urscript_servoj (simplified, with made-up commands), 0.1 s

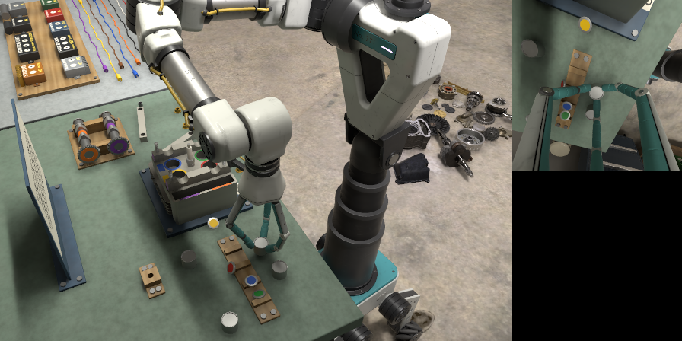R joints 103 14 -103 102 -83 78 106, 406 87 34, 0 0 -100, -94 34 0, 24, tips 0 -19 198, 15 9 199, -17 10 199. Torso joints 330. Camera 760 571 777, -42 -60 -68, -82 57 0
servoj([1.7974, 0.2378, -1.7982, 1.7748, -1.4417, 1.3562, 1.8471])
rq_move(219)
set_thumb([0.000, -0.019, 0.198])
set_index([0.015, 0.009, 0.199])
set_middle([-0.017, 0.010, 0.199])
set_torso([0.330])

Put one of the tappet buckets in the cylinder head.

servoj([1.8622, 0.3213, -1.7611, 1.8333, -1.3792, 1.4036, 1.7384])
rq_move(241)
set_thumb([0.000, -0.006, 0.194])
set_index([-0.002, -0.002, 0.192])
set_middle([0.000, 0.000, 0.193])
set_torso([0.329])
